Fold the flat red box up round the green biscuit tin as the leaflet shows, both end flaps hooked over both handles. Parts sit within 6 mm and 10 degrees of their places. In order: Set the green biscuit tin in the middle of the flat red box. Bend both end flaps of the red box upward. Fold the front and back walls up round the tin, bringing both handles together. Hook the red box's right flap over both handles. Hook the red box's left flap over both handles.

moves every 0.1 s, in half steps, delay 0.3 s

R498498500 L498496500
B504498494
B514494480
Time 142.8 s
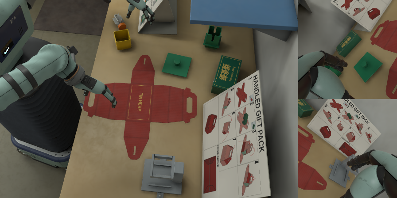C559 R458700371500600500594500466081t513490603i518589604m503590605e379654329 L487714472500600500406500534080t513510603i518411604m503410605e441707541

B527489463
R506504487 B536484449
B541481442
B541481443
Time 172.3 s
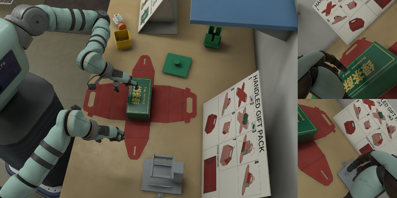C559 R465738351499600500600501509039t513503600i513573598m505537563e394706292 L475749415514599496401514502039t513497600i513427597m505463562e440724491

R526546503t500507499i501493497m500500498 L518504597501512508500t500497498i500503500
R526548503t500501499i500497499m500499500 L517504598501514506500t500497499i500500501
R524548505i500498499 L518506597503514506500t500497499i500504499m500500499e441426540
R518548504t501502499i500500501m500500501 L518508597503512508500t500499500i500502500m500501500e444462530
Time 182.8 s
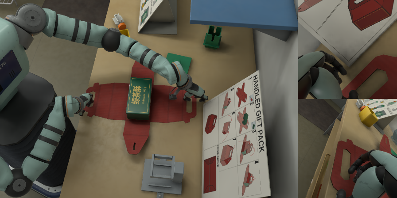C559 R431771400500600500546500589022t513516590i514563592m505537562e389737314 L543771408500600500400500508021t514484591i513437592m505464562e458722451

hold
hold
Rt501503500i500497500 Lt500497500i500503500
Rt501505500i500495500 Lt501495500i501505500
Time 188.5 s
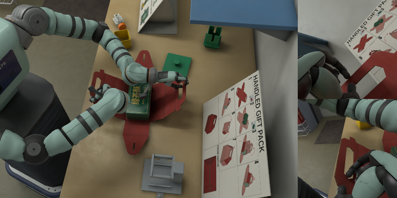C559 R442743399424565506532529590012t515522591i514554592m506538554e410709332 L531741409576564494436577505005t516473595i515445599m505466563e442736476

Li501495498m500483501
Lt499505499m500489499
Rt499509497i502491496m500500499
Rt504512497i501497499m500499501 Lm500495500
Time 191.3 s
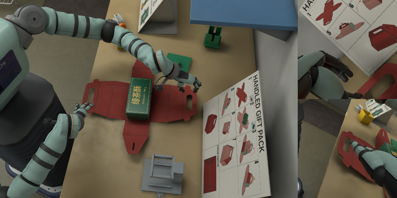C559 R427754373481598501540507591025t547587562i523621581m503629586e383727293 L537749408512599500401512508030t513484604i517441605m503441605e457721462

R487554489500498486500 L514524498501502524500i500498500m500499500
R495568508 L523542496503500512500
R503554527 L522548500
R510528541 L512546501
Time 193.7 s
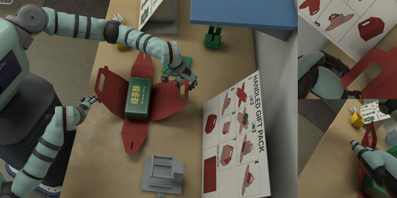C559 R437749379500600500539500592025t547587562i523621581m504629585e390727301 L530743408483598503402483508028t513481604i518440605m503440605e460716457

R531474507 L460464514497500506500t500519500i500476498m500482500
R538476504m499500501 L460464514497500508500t500516500i500482499m500483500
R540478504 L458464514497498508500t500511499i500495501m500485499
R542482505m499500500 L454466513497498508500i500500501m500490498
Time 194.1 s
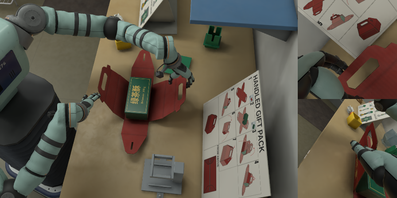C559 R442745381500600500540500592025t547587562i523621581m504628586e394724303 L523737411480598501402480510064t512497605i518419604m503423606e459714463

R542484507m499501499 L454468515495500508500i500503501
R543488509 L454472517495500506500m500501500
R543492509m499502498 L452474517497498506500i499503501m500504501
R540494506m499500499 L452478517497498506500i499503501
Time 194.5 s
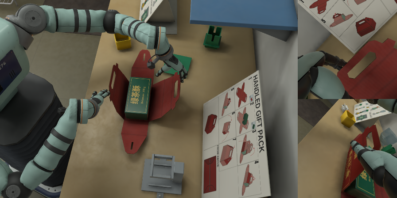C559 R452741382499600500540500592024t547587562i523621581m504628587e399719308 L514731414476597498403476510080t512508604i518410604m503408604e458712470

R534496504m499499500 L452480515496498504500m500503501
R526498503 L452482517496498504500e484494532
R518498502m499501498 L452486517496500504500
R510498501m499500499 L456490513496500500500
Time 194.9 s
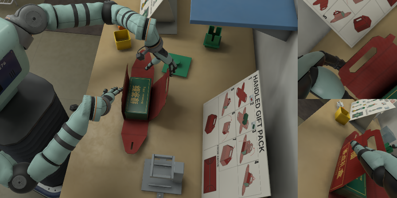C559 R461741384499600500540500592025t547587562i523621581m504628586e403716314 L504726417474596495404474509080t512508604i518413605m504411605e455708479

Rm499500500 L461494510496500496500
Rm499501499 L467498504498500496500i500501500
L473498503498500496500
Rm499501500 L480502502495498491500
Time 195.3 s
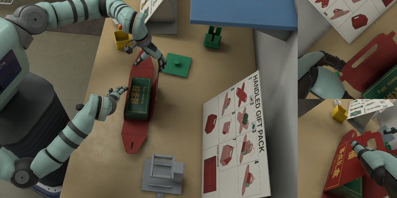C559 R464741384500600500540500592024t547587562i523621581m504628585e404716316 L494725421475596492403476510080t512508604i517413605m504412605e451707487

L484506502491498487500
L482512502490498483500e473548511
Rm499501499 L480516502488498479500e465562510
L480516502487498476500
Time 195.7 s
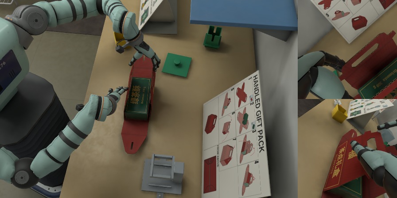C559 R464741384500600500540500592025t547587562i523621581m504629586e404716316 L490726421482598488402483510080t512508604i518414605m504412605e447710491

Rm498501498 L480514502487498476500
Rm498502498 L484512500488498481500i500502500
Rm498501499 L488508501492498485500i500503501
L492504499497498492500i500504501
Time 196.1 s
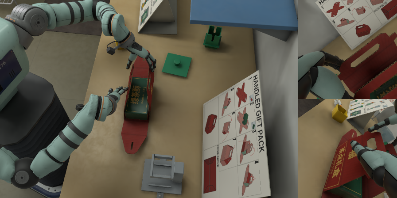C559 R464741384500600500540500592025t547587562i523621581m504629585e404716316 L487730422499597477400501509080t512508604i518414605m504412606e438723494

Li500505501
Rm499499500 L496498500500500500500
Li500504501
hold
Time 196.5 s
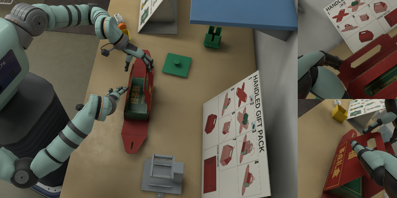C559 R464741384500600500540500592026t547587562i523621581m504630584e404716316 L486731422506596474401508507080t512508604i517417606m504412606e434728494

R496494500 Lt500495501m500502500
R485484504502502498500 L496502498499498494500t500489501i500498500m500508500
R477472510504504496500 L496506500499498490500t500486500i500497499m500511499
R482470518511510493500m499500501e492514497 L496506500499498490500t500489500i500496499m500511500
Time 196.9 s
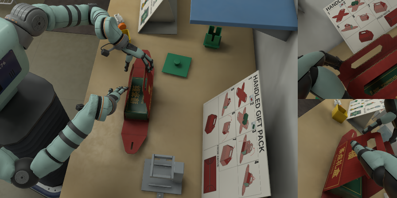C559 R464741384500600500540500592025t547587562i523621581m504629584e404716315 L486731422506596474401508507078t513508604i518420606m504413606e434728495

R491474527519516492500m500500501 L496506500499496488500t500504500m500512500
R496480532521518490500 L496508500499496488500t500493500i500506501m500502500
R501482530521516488500m501499501e492520501 L496510500499498490500t501479499i500515502m500503500
R509484525522516486500e492512495 L496508500499498488500t502464495i499522501m500504499
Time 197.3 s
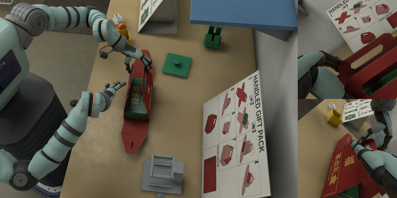C559 R461735388505600508546490588025t547587562i523621581m503629585e402718314 L486733422515595473402517505064t513497605i518416606m504424605e430732494

R518490522520518486500e492516503 L496508500499496488500t501473496m500507500
R530498517520518486500e493518507 L496508500499496488500t501476492i500521495m500515498
R541506511520516484500e495514506 L496510500499496490500i500522494m500515498
R550510505518516484500e498508504 L498510500499498492500t501479491i500526491m500519496
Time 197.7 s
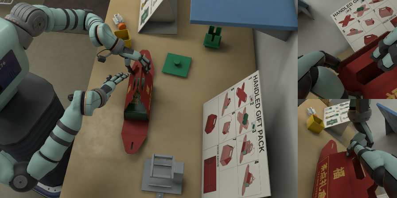C559 R464733395516596522556472578025t547587562i523621581m504628586e401722315 L486736422523593473403525503031t514475604i517432607m504429605e425737494

R550514505518518484500e497512510 L496508500501500494500t501482493i499522493m500514497
R540522504516514486500 L496506500500498496500t501482493i499518494m500511498
R526528503511510491500 L496504500498498496500t501482492
R512528499505506494500 Lt501482492i500513495m500506499
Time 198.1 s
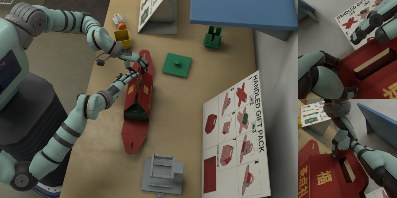C559 R476735397530590532561456566025t547587562i523621581m504628586e400724316 L486738422530591473405531501010t514468601i518445604m504444603e422740494

R502528498 L496498500i500514495m500507499
R498524500 L498498500
R496520500 Lt501483492i500515495m500508498
R496518500i500499501 Lt500484493i500513495
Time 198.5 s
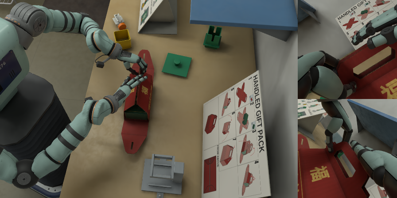C559 R480742398536587535562450561025t547587562i523621581m504628586e398729319 L486739422531591472406533500004t514464601i517448603m503447603e420741494

R496520498i500498502 L498496500t500486495i499510497m500505499
R498514498i500496505 Lt499490496i499506498
R498510498 Lt498495498i499503499m501502499
Ri500495508 Lt498499500i500501500m501501500
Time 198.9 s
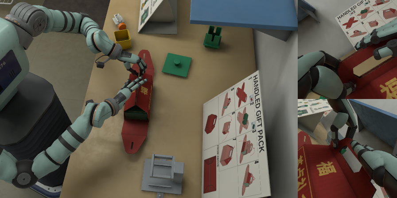C559 R480745398536586536561449560027t547587562i522624576m504629585e396731319 L486740422531591472405533500000t514463601i518451603m503451603e420741494

Ri500494508 Lt498502501i500498500m501500500
Ri500493509 Lt498504501i500497500m500499500
Ri500494507m500498503 L498496500t499502501i500498501m499500500
Ri500494508 Lt500494499i500503500m499502500
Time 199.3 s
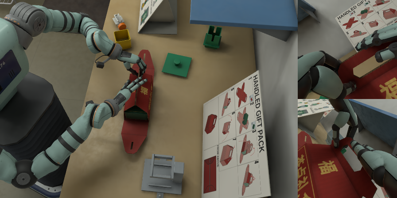C559 R480746398537586536561448560028t547587562i523625575m504630584e396731319 L486739422532591472406533500002t513465602i517450604m504450604e420741494

Ri500493509m500498503 Lt502484494i500510497m500506498
Ri500491510 Lt503478489i499514494m501509496
Ri500492509m500499502 Lt502481490i499511495
R496506498i501492509 Lt502481491i499512496m500508497
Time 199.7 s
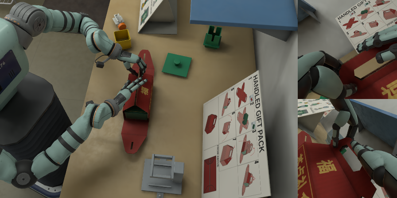C559 R480746398537586536561449560027t547587562i522624577m504630585e396731319 L486739422531591472406533500001t512465603i518451604m503450605e420741494

Ri501492509m500498502 L496496500t502482491i500512495
R496508498i501491509
R496508500m500497503 L496496500t503481491i500512495m501508496
Ri500492508m500499501
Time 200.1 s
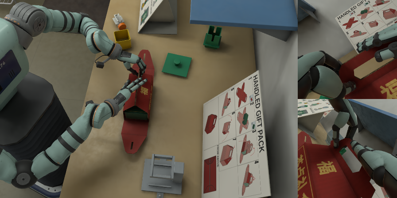C559 R479746398537586536561448560026t547587562i523622580m504630585e396731319 L485739422531591472406533500000t512463602i516452604m503452605e420741494

R496510498i500493508
R495494491i500494507m500500499
R494468481i499493507m500500499 L498498500
R489458456 L498500500
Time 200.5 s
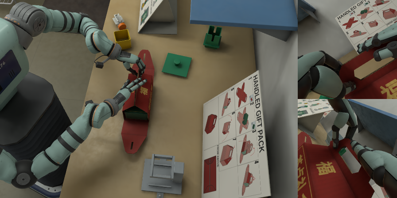C559 R479746398537586536561448560024t547587562i523620582m504627588e396732319 L485740422531591472406533500000t512463603i516452604m504452605e419741494

R476468423i499498502m500503496 L496506500
R472486404498498502500i500505495m500503496
R475500399493494505500i500506494 Lt502482491i501513494m500509495
R481510399487490511500i500505494
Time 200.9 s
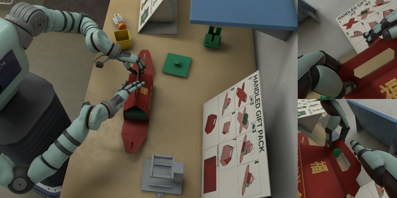C559 R477739388536586535562450560019t547587562i522613589m504625590e394729310 L485739422532591472406533500000t513462602i516452604m504451605e419741494

R487520400482486516500i500503496e484460444
R491524398478484518500e488464458
R491524400478484518500
R491526400478484518500 L498504498
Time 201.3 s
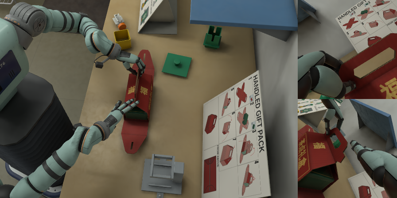C559 R472742366528591529561460569023t547587562i522619582m504626590e388723295 L485740422532591472406533500000t513462602i519452604m505451604e419741494

R491526400478484518500 Lt502483492m499510496
R491526400478484516500
R491526400476484515500
R492536411478486516500
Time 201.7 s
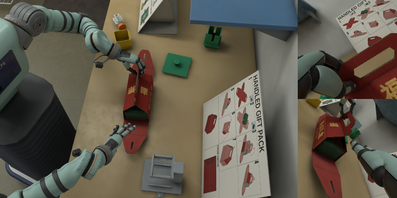C559 R470749344513598516555479581023t547587562i522620581m504626590e386716289 L485740422532591472406533500000t513462602i519452604m504451604e419741494

R492556425485488512500
R495568453489492507500
R499572494494498503500
R499556526
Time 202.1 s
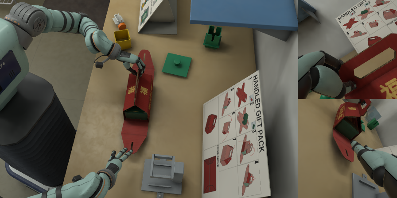C559 R468758324502600503547497588023t547587562i522620581m504626590e387714288 L485739422532591472406533500000t513463603i519452604m503452605e419741494

R501526544
R502508540
R502498520
hold
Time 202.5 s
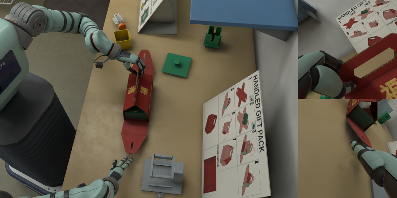C559 R468770327500600500546500589023t547587562i522620581m504626590e388719293 L485739422532591472406533500000t513463603i519452604m503452605e419741494

R498498500
hold
Lt503483492i498513494m501510494
R498494500
R497478506
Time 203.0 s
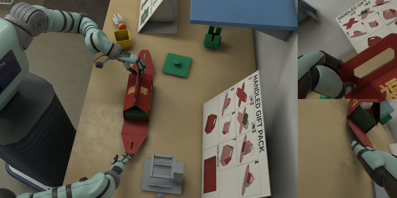C559 R468771330500600500546500589023t547587562i522620581m504626590e389720294 L485740422532591472406533500000t513463603i519452604m503452605e419741494

R497462512 L498506498
R498452516
R500448518
R501442526 L500508498
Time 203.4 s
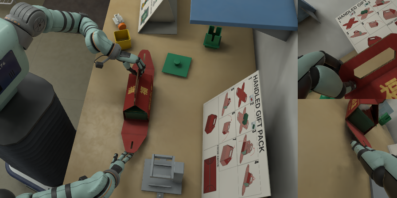C559 R468767331500600500546500589023t547587562i522620581m504626590e389718292 L485740422532591472406533500000t513463603i518452604m504452604e419741494

R502438534
R499446542
R495456550 L498506500
R492464553
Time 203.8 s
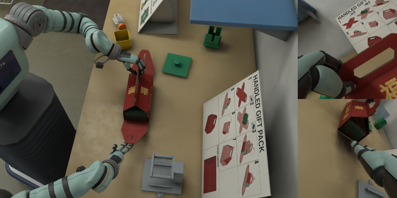C559 R469754337500600500546500589023t547587562i522620581m504626590e391712292 L485740422532591472406533500000t513463603i518452604m504452604e419741494

R492472553i500499501e517480512
R494478552
R493484549i500499501
R494490540i500500501 Lt503484493i499514494m500511495
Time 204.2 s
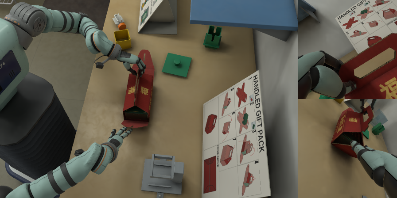C559 R468747348500600500546500589023t547587562i522620581m504626590e395708293 L485740422532591472406533500000t513463603i518452604m504452604e419741494

R495492530
R496494516
Ri501501499
R498498500
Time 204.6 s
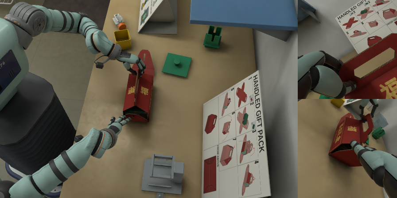C559 R467745357500600500546500589023t547587562i522619583m504626590e397706296 L485740422532591472406533500000t513463603i519452604m503452604e419741494

hold
Ri500501499 Lt503482491
hold
R500496504i500501499
R503494510i500501499 L500504498
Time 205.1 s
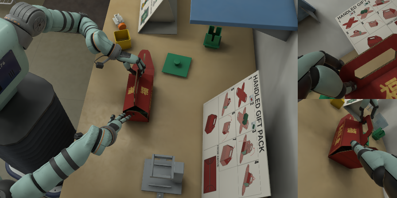C559 R467745358500600500546500589023t547587562i523620582m504626590e397706296 L485740422532591472406533500000t513464603i519453604m503453604e419741494

R502494516
R502494520 L500504498
R500492520
R500494520
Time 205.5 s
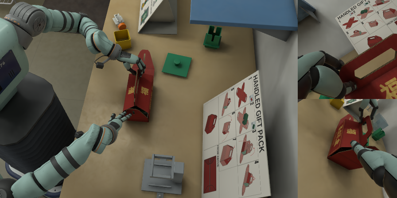C559 R467744360500600500546500589023t547587562i523621581m504626590e398706298 L485740422532591472406533500000t513464603i519453604m503452604e419741494

R500494520i500501498
R500494520i499500500
R500492520i500501499
R500492520i500500499
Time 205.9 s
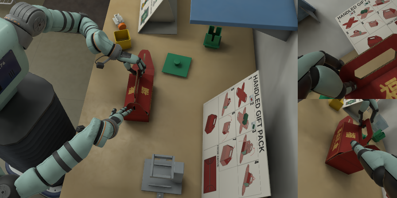C559 R468743365500600500546500589024t547587562i523621581m504626590e400705300 L486740422532591472406533500000t513464603i519453604m503452604e419741494

R500494520i500502497
R500494518i500500499
R500494516i500500501
R498494514i500499501m500504495 Lt503483492m501511494
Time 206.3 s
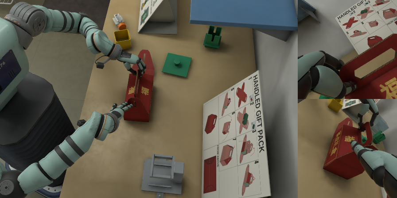C559 R468742369500600500546500589023t547587562i522621581m503625590e402704303 L486740422532591472406533500000t513464603i519453604m503452604e419741494

R499496510m501505494
Rm501505493
Rm502506492
Rm502506491
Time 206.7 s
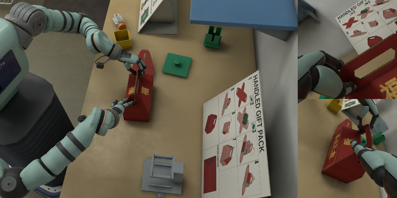C559 R468742372500600500546500589022t547587562i522620581m503624591e403704305 L486740422532591472406533500000t513464603i519453603m502453604e419741494

Rm502506491
Rm502506490 Lt502491497i498507497m501506497
Rm502506490 Lt501500500i500501500m500501500
Rm502506490 Lt500501500i500499500m500499500
Rm502506490 Lt500502500i501498500m500498500
R498496502 Lt500502500i501498500m500498500
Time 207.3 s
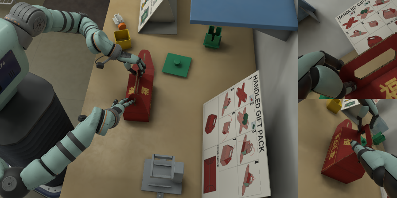C559 R468742372500600500547500588023t547587562i522620581m503626589e403704305 L486740422532591472406533500000t513464603i519453604m502452604e419741494

Rm502505494
Li500499500m500499500
Rm501502499 Li500501500
Rm501501500 L498496516t500504500i499500500m500499500
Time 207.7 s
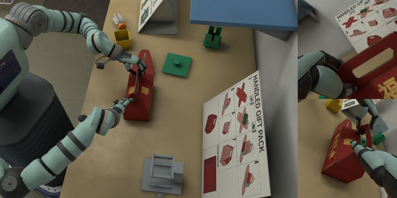C559 R469742372500600500547500589025t547587562i522620581m504630580e403704305 L486741422532591472406533500004t513467603i520450604m502450604e419741494

Rm501500501 L501494542t500505501i499499501m501499501
Rm501500502 L504494571500502502500
Rm500499502 L506498589498502504500t500503501i499498501m501499501
Rm500499502 L507506597493504509500t500502500
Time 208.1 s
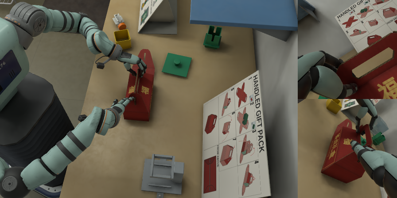C559 R469742372500600500546500589027t547587562i522620581m505632579e403704305 L486741424531591472406533500006t513469603i519450604m502449604e416739498

Rm500499502 L509516600490506517500t500502500e444454550
Rm500498503 L509520600488508521500m500499500e453454541
L511522600485508523500e464454534
L511524600485508523500
